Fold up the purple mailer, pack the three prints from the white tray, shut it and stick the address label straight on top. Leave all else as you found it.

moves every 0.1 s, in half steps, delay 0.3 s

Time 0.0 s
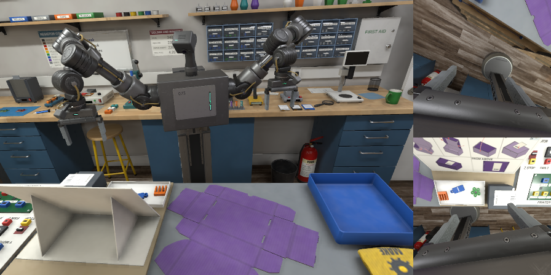C528 R389600436500600500402500483110e368523496 L579600497500600500402500483110e610525553

hold
R500496500 L500496500
R500488500e500488500 L500488500e500488500
R500474500e500474500 L500474500e500474500
R500460500e500460500 L500462500e500460500
R500450502e502454502 L500452502e498454502
R500444502e504450503 L500444502e496450503
R500448500e502452502 L500448500e498452502
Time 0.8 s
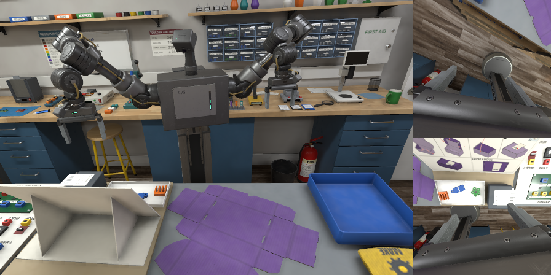C528 R389597436500600500402500483110e368519496 L579596497500600500402500483110e610521554

R500452500e502452500 L500450500e498452500
R500454500e500454500 L500454500e500454500
R500458500e498456500 L500456500e502456500
R500456500e498456498 L500458500e502456498
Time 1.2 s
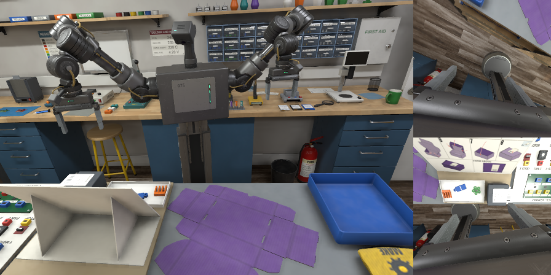C528 R389586436500600500402500483110e369509497 L579586497500600500402500483110e610511554

R500454500e500454500 L500454500e500454500
R500452500e502454500 L500452500e498454500
R500454500e500454500 L500454500e498456500
R500458500e498456500 L500458500e502456500
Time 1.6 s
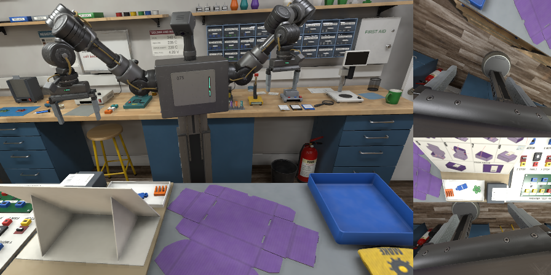C528 R389577436500600500402500483110e368500496 L579577497500600500402500483110e610502554

R500456500e500454500 L500456500e500454500
R500456500e500454500 L500454500e500456500
R500454500e500456500 L500456500e500456500
R500460500e498458498 L500462500e502458498
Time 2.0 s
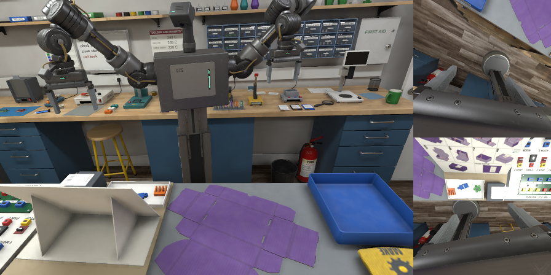C528 R389568436500600500402500483110e369491496 L579568497500600500402500483110e610493554

R500470500e494462497 L500470502e505462495
R500484500e494476497 L500482500e506476497
R500494500
hold
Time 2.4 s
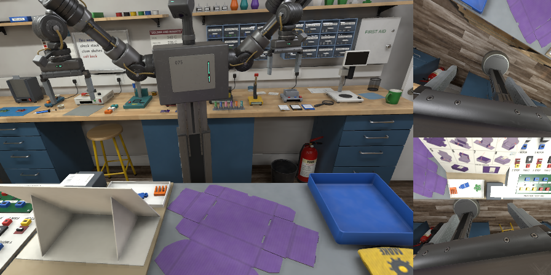C528 R389559436500600500402500483110e368482496 L579559497500600500402500483110e610484554

hold
hold
hold
B500500502
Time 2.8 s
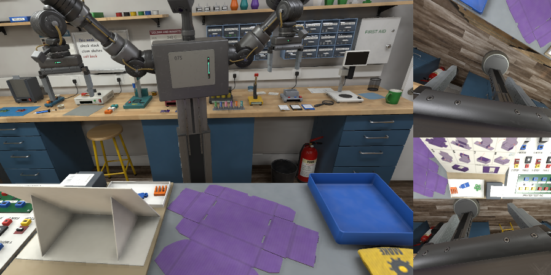C528 R389558436500600500402500483110e368481496 L579558497500600500402500483110e610483553

B500500509
B500500519
B500500530
L504500503 B500500539
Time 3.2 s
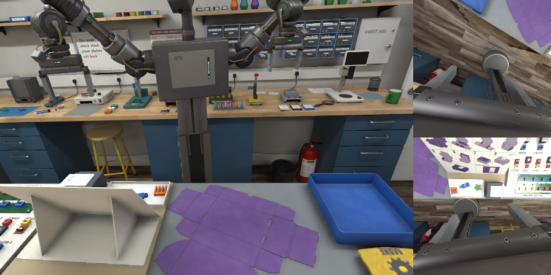C528 R390558435500600500402500482110e368481495 L580558498500600500402500482110e610483554

R504498501 B500500548
R504498501 B500500556
R504498499 L500500502 B500500564
B500500570
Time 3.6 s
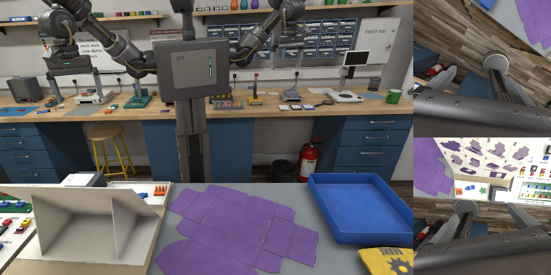C528 R405558426500600500404500472110e377481484 L587558509500600500404500472110e611483569

B500500575
B500500579
B500500582
B500500585
